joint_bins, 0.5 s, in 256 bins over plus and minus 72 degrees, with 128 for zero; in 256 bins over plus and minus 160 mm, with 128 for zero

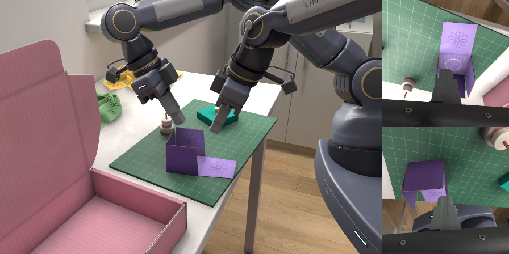R joints 9 47 27 61 -21 104 -137, 499 -171 882, -45 18 -87, -38 -93 0, 0. L joints -58 39 -12 94 -22 44 39, 425 -129 879, 35 -14 -93, 37 93 0, 0. Torso joints 368. Base. Camera 553 465 1236, -11 -85 -51, -99 14 -2

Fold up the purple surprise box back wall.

129 127 128 131 129 127 129 0 141 139 138 122 146 155 114 0 128 128 128 128
